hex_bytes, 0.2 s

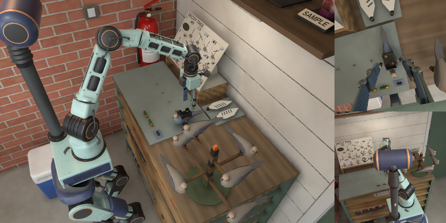R 107 925 964, 1 100 0, 44 0 -90, 63. Base. Camera 1092, 0 72 70, 100 0 0

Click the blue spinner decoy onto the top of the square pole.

7F27D29478077F780C8B8800800800
